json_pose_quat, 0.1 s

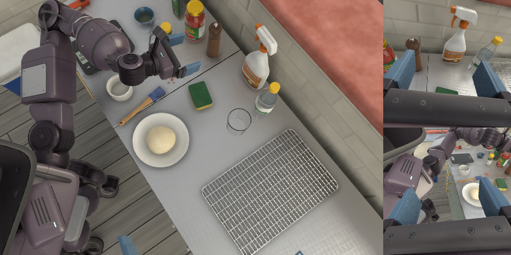R 525 -13 1241, -58 80 -18, 77 61 20, 94. L 591 539 1143, 77 60 -24, 61 -79 1, 94. Camera 693 88 1899, -6 29 -95, 98 19 -1
{"right": {"position": [0.525, -0.013, 1.241], "rotation": [0.536, -0.276, -0.718, -0.348], "gripper": 0.094}, "left": {"position": [0.591, 0.539, 1.143], "rotation": [0.198, -0.743, -0.257, -0.585], "gripper": 0.094}}

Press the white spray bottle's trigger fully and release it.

{"right": {"rotation": [0.536, -0.275, -0.718, -0.348]}, "left": {"position": [0.643, 0.547, 1.132], "rotation": [0.212, -0.734, -0.263, -0.590]}}
